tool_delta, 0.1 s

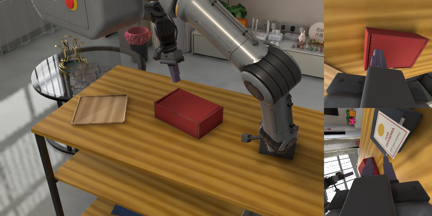R 315 809 1074, 4 53 85, 23 82 -52, 26. L 24 793 1439, 19 97 -16, 69 -25 -68, 0. Base. Camera 933, -2 54 84, 100 4 0

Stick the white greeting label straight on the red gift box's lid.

R502514495512510511500 L500500500
